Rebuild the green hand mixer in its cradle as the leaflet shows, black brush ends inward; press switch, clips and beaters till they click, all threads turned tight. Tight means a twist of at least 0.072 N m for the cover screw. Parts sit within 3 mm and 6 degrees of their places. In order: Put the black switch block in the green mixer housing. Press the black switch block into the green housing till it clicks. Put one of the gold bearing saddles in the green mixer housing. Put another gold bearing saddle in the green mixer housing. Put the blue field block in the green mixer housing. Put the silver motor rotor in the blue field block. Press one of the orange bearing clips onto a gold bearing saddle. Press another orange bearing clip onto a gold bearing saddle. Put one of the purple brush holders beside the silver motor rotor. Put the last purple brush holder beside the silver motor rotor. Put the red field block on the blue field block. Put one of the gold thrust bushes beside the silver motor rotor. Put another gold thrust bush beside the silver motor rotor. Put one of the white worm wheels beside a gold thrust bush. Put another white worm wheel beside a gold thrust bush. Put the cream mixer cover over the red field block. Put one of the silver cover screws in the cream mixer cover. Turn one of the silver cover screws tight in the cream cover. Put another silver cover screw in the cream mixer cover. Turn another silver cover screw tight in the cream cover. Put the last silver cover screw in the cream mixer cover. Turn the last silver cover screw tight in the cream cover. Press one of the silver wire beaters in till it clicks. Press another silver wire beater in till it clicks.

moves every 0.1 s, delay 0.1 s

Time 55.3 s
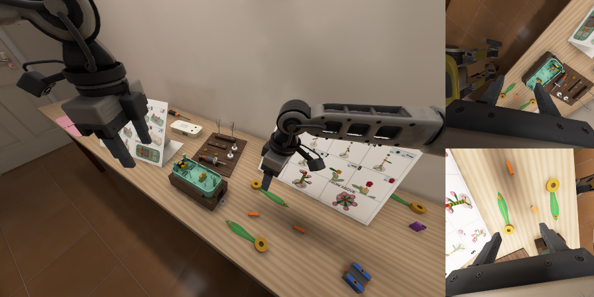C542 R538594320500600500436500423076e599529289 L457551306500600500509500600059e397479264 E505542

L501500501 B500500422
B500500424
L500500500 B500500427
B500500432
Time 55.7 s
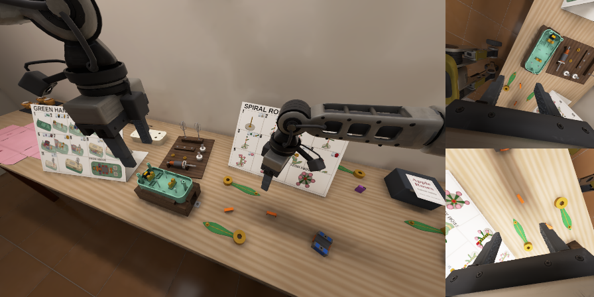C542 R538594320500600500436500423076e599529289 L457551306500600500509500600059e398479264 E505542

B500500439
B500500448
R499500500 B500500458
L499500499 B500500468
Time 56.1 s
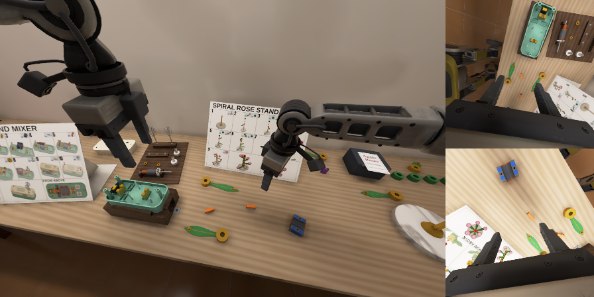C542 R538594320500600500436500423076e600529288 L457551306500600500509500600059e398479265 E505542

B500500479
R499500500 L499500500 B500500490
R499500500500499500500 L499500500
hold
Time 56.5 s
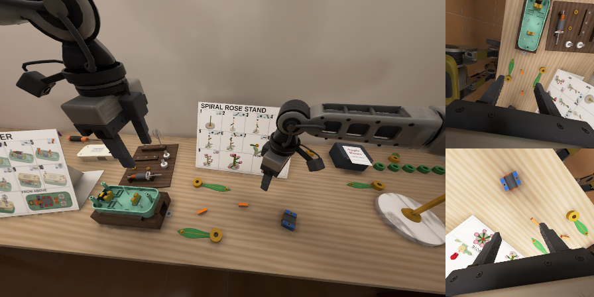C542 R538594320500600500436500423076e601529286 L457551306500600500509500600059e399479267 E505542

hold
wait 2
E487500
E460500
E425500
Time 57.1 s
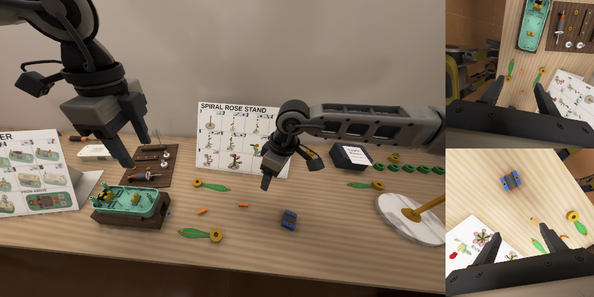C542 R537594320500600500438500422076e600529287 L456551305500600500508500600059e398480266 E504542

E395500
E379500
E379500
E396500
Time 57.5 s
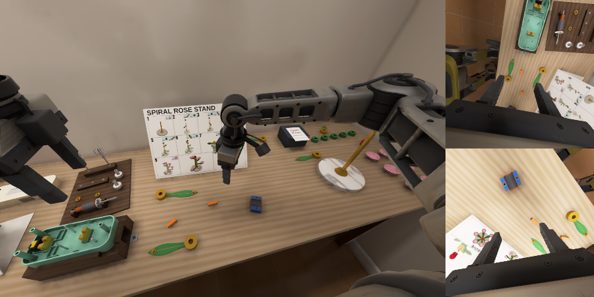C542 R500594327500600500471500404076e572529320 L431551283500600500470500596059e392480225 E483542

E428500
hold
hold
hold
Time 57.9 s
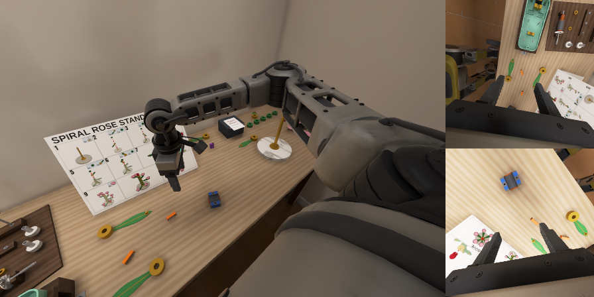C542 R465594321500600500508500400076e534529340 L416551255500600500438500578059e400480186 E461542

hold
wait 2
R502501500
R513508502500497500500
R528517504500494500500
